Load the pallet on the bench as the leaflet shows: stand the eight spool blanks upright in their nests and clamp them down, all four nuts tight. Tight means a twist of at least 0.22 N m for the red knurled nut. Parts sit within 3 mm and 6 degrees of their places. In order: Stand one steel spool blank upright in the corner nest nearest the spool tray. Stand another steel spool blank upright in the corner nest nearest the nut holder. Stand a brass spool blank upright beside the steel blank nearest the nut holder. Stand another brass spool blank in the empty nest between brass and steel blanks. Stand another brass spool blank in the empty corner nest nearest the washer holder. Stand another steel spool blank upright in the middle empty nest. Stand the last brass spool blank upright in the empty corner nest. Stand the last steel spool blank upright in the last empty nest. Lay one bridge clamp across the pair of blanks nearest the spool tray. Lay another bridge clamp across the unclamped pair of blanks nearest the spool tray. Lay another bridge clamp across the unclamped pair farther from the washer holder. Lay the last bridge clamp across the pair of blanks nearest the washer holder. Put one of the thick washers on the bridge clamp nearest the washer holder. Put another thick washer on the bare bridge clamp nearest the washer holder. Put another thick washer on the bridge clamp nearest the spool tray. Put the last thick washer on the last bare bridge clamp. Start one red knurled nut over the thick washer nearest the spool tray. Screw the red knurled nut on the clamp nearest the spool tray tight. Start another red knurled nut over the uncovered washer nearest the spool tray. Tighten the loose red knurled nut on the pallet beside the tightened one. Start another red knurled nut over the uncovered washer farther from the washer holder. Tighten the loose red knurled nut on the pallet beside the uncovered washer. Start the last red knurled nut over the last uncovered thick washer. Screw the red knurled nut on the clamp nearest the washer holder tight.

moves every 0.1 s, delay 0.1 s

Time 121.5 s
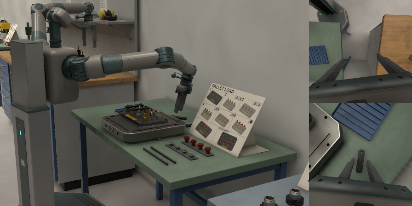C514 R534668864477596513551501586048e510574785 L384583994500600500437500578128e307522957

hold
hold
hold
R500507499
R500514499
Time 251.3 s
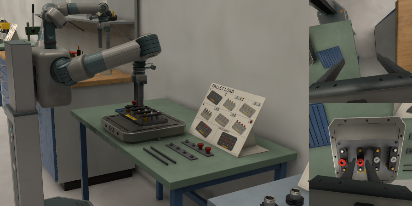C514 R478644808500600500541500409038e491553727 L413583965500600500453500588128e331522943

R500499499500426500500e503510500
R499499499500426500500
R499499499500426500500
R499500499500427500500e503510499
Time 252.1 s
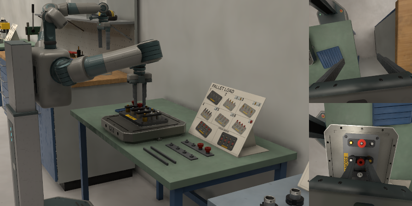C514 R478644808500600500588500548038e493560726 L413583965500600500453500588128e331522943

R499499499500426500500e502508500
R500499499500426500500
R500500499500426500500
R500499499500426500500e502508502
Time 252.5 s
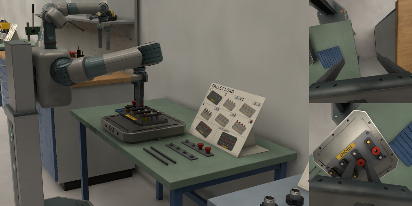C514 R478644808500600500524500597038e493562726 L413583965500600500453500588128e331522943

R499499499500426500500
R499499499500426500500
R499500499500426500500e502508501
R500500499500427500500
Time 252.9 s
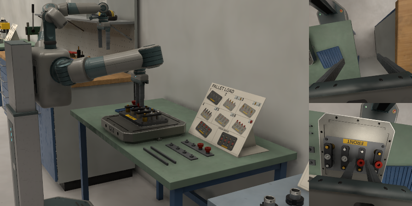C514 R478644808500600500445500584038e494565725 L413583965500600500453500588128e331522943

R500499499500427500500e502507500
R499499499500434500462
R499499499500471499500
R500499499500515499500e500498501
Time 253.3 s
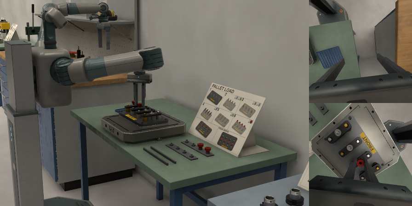C514 R478644808499600500403499522029e494567725 L413583965500600500453500588128e331522943

R500500499500550499500
R500500499500566500500e498490502
R500500499500572500500
R501499499500573500500
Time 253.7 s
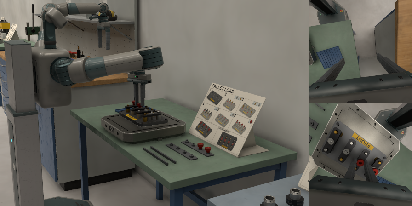C514 R478644808500600500424500565029e494567725 L413583965500600500453500588128e331522943

R501499499500574500500
R501499499500574500500e498491502
R501499498500575500500
R501499498500575500500
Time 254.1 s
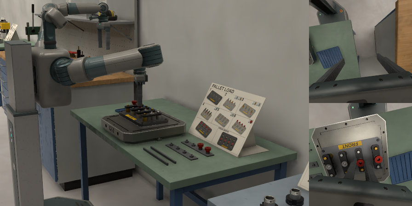C514 R478644809499600500495500600029e494564725 L413583965500600500453500588128e331522943

R501499498499575500500e499492502
R501499497499574500500
R501499497499574500500e498490503
R501499497499574500500
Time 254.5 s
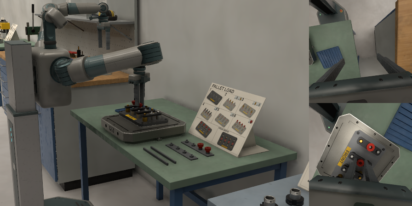C514 R478644809499600501570500571029e493562726 L413583965500600500453500588128e331522943

R501499496499575500500
R500499496499575500500e498490503
R500499496499575500500e498489503
R500499496499575500500e497487505
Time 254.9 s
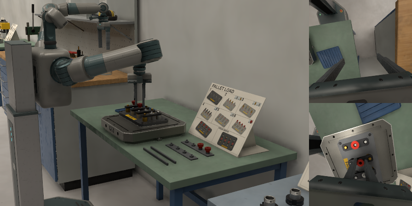C514 R478644809500600501600500497029e493559726 L413583965500600500453500588128e331522943

R499499496499574501500e497489504
R499499496499574501500e498491503
R499499496499574501500e498491503
R498499496500575501500e497490503
